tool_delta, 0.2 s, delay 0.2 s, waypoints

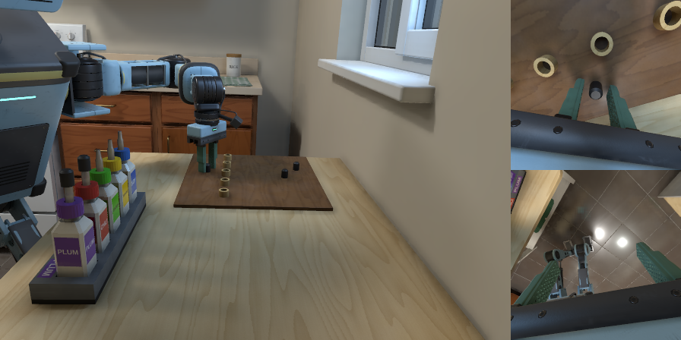R -540 112 454, 0 100 0, -60 0 -80, 110. L -119 347 1044, 0 100 0, -53 0 -85, 34. Base. Camera 1153, 1 32 95, 100 -4 0

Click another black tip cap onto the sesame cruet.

L500500500500500500473 B499500500
